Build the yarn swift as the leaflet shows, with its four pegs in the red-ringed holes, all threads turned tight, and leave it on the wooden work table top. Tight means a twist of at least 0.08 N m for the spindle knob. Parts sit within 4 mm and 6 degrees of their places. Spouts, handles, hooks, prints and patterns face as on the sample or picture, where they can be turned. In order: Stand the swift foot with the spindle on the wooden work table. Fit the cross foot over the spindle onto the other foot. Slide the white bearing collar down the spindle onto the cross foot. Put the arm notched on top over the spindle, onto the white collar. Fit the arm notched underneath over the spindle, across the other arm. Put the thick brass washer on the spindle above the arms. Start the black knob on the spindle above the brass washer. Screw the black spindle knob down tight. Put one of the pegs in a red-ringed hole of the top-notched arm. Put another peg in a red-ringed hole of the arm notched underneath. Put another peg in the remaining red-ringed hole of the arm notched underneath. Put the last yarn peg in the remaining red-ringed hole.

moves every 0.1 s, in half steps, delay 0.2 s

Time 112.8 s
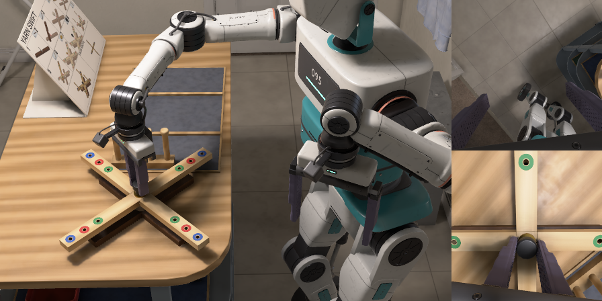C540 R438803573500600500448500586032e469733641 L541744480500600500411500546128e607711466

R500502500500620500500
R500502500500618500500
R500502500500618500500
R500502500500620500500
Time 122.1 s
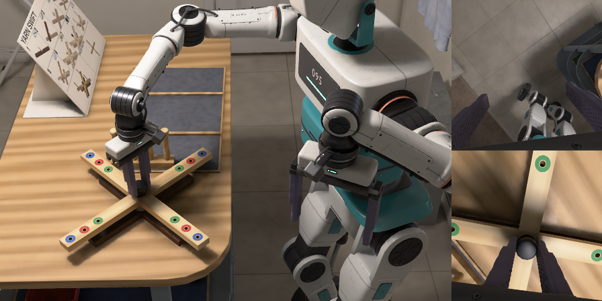C540 R438804573500600500432500427032e469729640 L541744480500600500411500546128e607711466

hold
hold
hold
R500500500
hold
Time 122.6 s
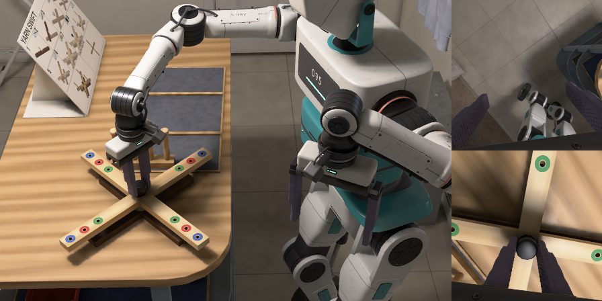C540 R438804573500600500432500427032e469729641 L541744480500600500411500546128e607711466

hold
hold
R500500500500500500510
R500500500500500500509
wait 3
R500496500
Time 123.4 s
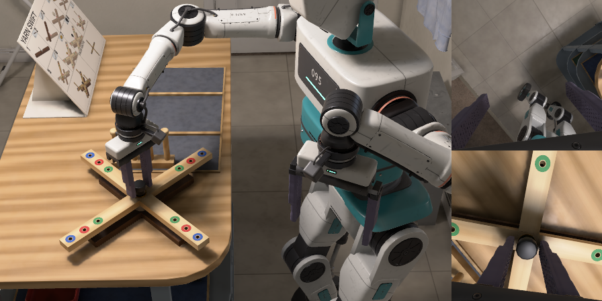C540 R438804573500600500432500427041e469729641 L541744480500600500411500546128e607711466

R500490500500502500500
R500468502
R500438502500498500500
R501428510502490500500
R501440520502482500500
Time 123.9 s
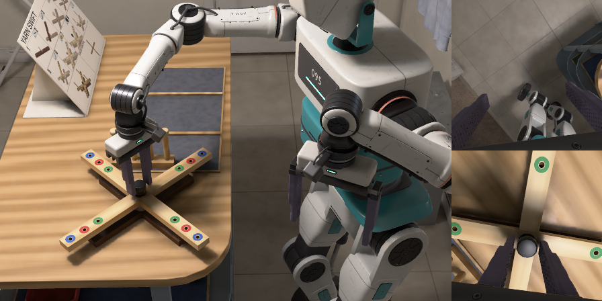C540 R438801573500600500431500428041e469727641 L541744480500600500411500546128e607711466

R502458534500470500500
R501472546500458500500
R501478554502452502500
R503480554502450502500
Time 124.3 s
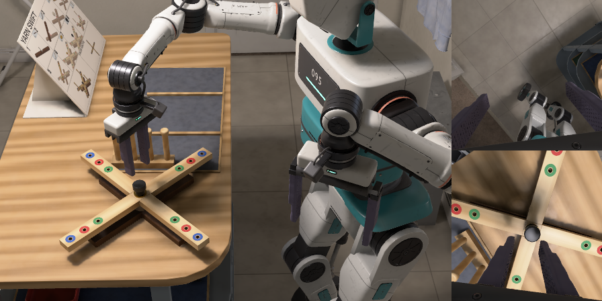C540 R438788577499600500442500419041e470721645 L541744480500600500411500546128e607711466

R505480556502448502500
R503482558500446502500
R503486558500446500500
R503492556502448500500
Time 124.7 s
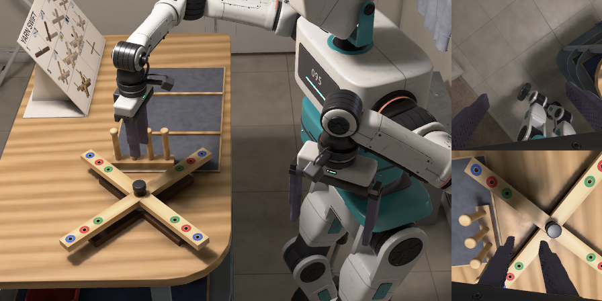C540 R439783589497600501476500403041e470719657 L541744480500600500411500546128e607711466

R503496556500448502500
R503500556500448502500
R503508552500450502500
R503518546500456500500
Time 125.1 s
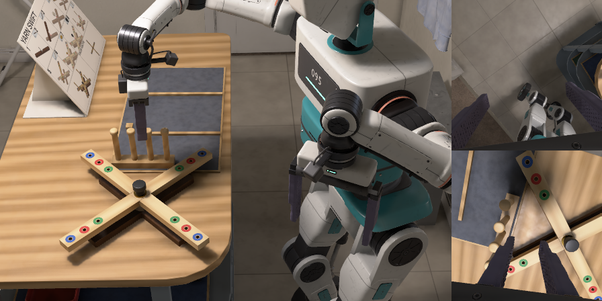C540 R439781601496600499517500401041e473720671 L541744480500600500411500546128e607711466

R502522536500466500500
R501522524500478500500
R501516514500486500500
R500510508
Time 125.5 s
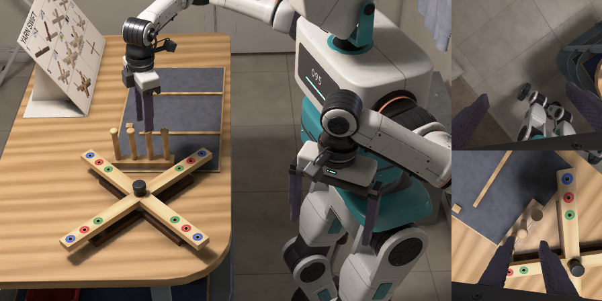C540 R440784612495600497548500412041e476723681 L541744480500600500411500546128e607711466

R500506502500498500500
R500502500
hold
hold
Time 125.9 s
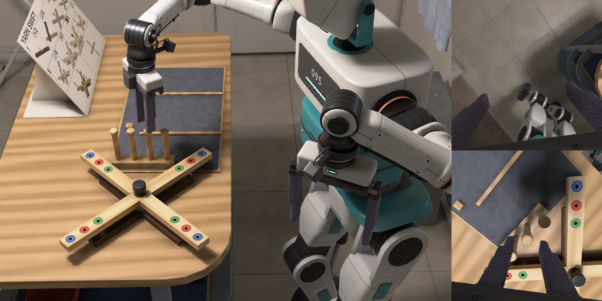C540 R440786614496600497553500415041e476724683 L541744480500600500411500546128e607711466

R500500500
R502508500
R502520500
R502532502
R502538502e500506502
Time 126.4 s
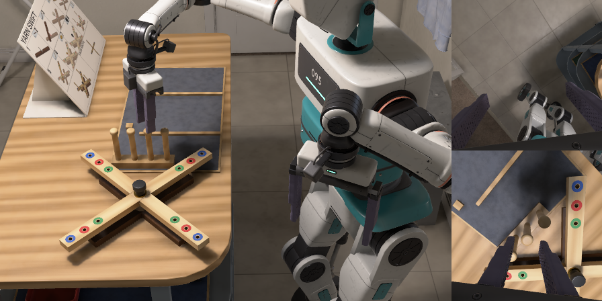C540 R440787614496600497553500415041e476725683 L541744480500600500411500546128e607711466

R500534500
R500524500
R500514500
hold
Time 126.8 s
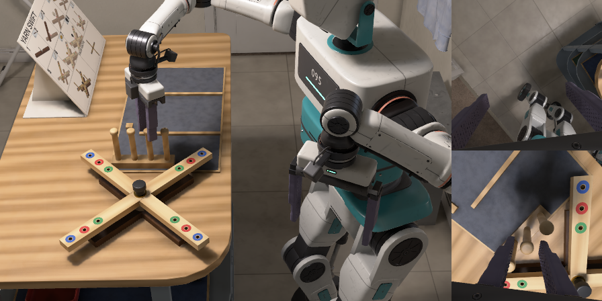C540 R440794614496600497553500415041e476726683 L541744480500600500411500546128e607711466

hold
hold
R500500500500500500460
hold
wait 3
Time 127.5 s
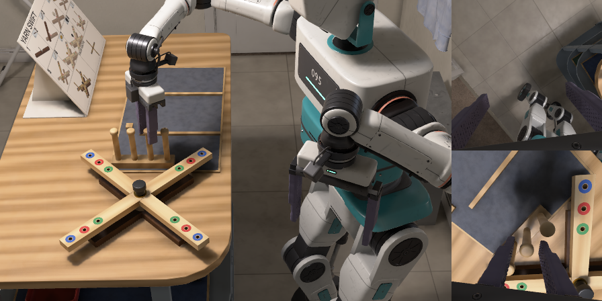C540 R440796614496600497553500415041e476727684 L541744480500600500411500546128e607711466

hold
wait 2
R500486500
R500466500
R500436494500498500500
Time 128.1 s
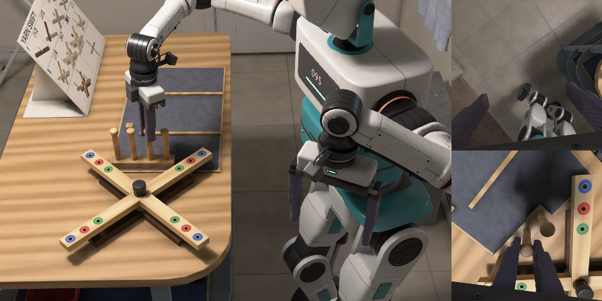C540 R440796614496600497553500415020e476727684 L541744480500600500411500546128e607711466

R501414484502494500500
R502404462502486500500
R503410440500478500500
R505438418500470500500
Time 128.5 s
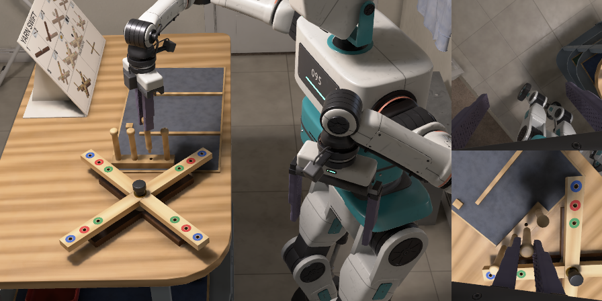C540 R440783612495600497555500417020e476722682 L541744480500600500411500546128e607711466

R510470401500462500500
R520496387500456500500
R529508376498452500500e490492400
R537516376498450502500
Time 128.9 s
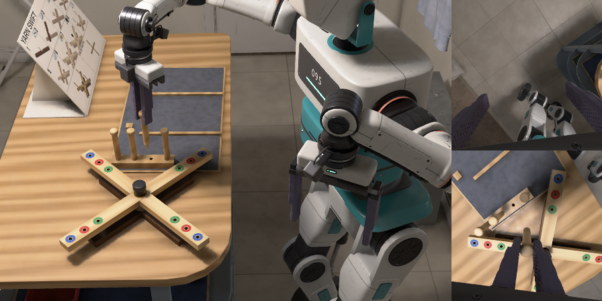C540 R442769595497600497572500431020e472716666 L541744480500600500411500546128e607711466

R545522381498450502500
R554528385498450500500
R560532390498452500500
R563534402500456500500
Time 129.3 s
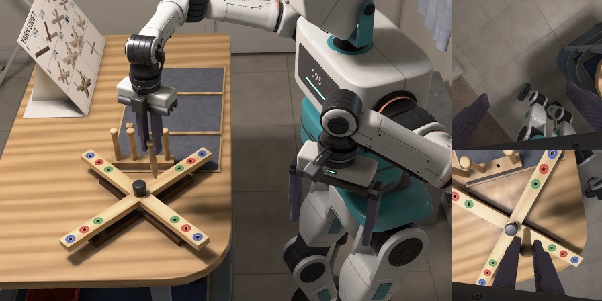C540 R450772569498600496593500462020e471716643 L541744480500600500411500546128e607711466

R557532419500462500500
R543528443498472500500
R528522464498484500500
R517512481498492500500
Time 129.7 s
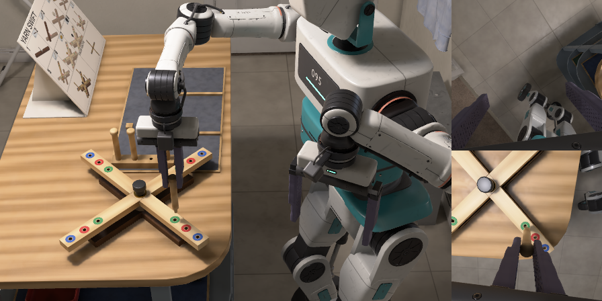C540 R463779547500600496600500495020e475720624 L541744480500600500411500546128e607711466

R508506492498496500500
R502502498500498500500
hold
hold
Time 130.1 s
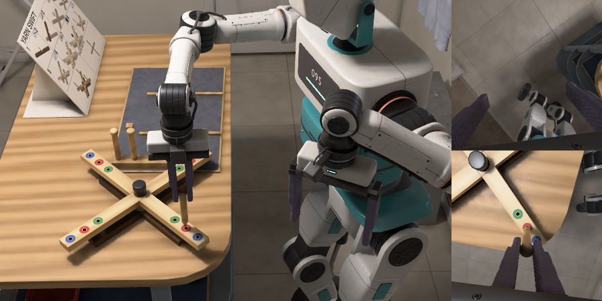C540 R468783542500600495600500504020e476721620 L541744480500600500411500546128e607711466

R500500500
R500504500
R500508500
R500510502
R500510500
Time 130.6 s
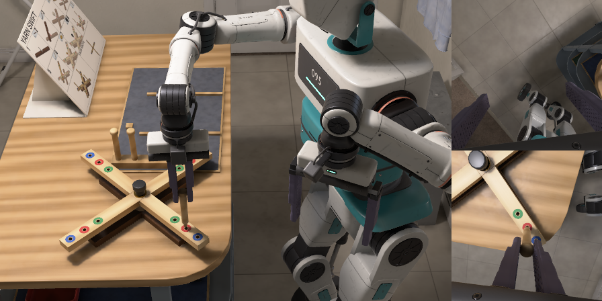C540 R468783542500600495600500504020e476722620 L541744480500600500411500546128e607711466

R502510500
R502510498
R502510498
R504510498
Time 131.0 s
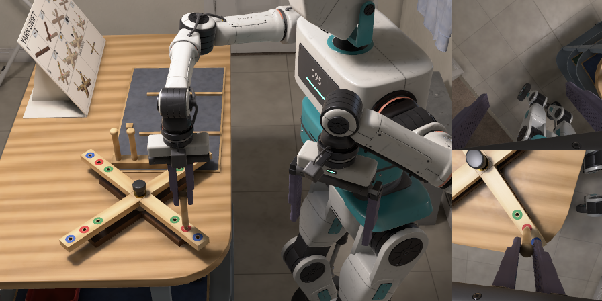C540 R468785542500600495600500504020e476723620 L541744480500600500411500546128e607711466

R504512498
R504512498
R504514498
R502516498
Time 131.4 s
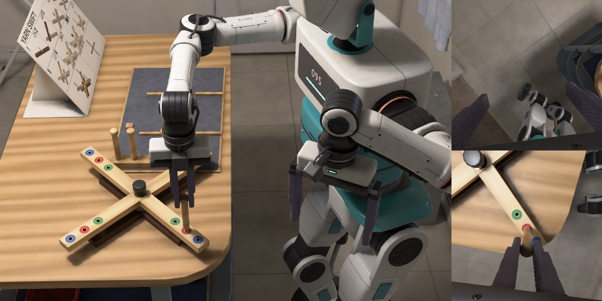C540 R468787541500600495600501504020e476724619 L541744480500600500411500546128e607711466

R502516498
R502518500
R502518500
R500518500
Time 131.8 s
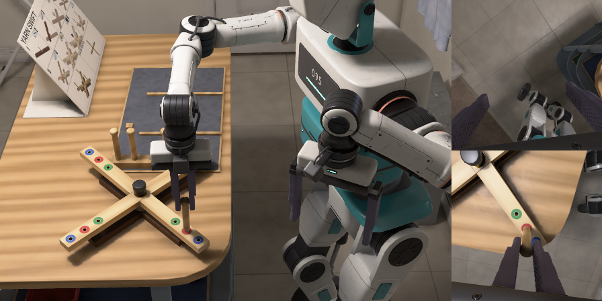C540 R468789541500600495600501504020e476724619 L541744480500600500411500546128e607711466

R500518500
R502520502
R502524502
R498502500500500500500
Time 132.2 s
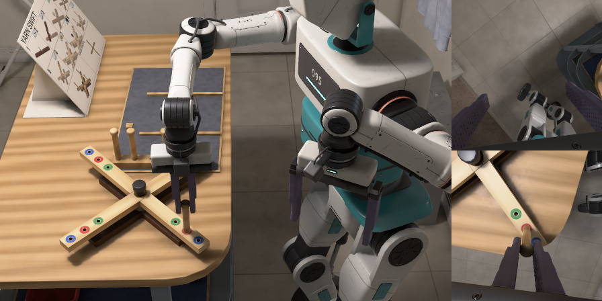C540 R469791541500600495600501504020e476725619 L541744480500600500411500546128e607711466

hold
R498504500
hold
hold
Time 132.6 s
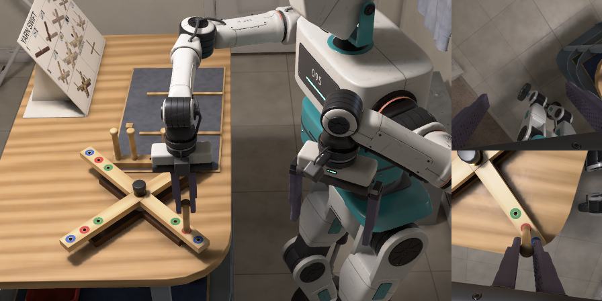C540 R469791541500600494600501504020e476725619 L541744480500600500411500546128e607711466

hold
R498504502502500498500
R496500506
R496496508
R494494508
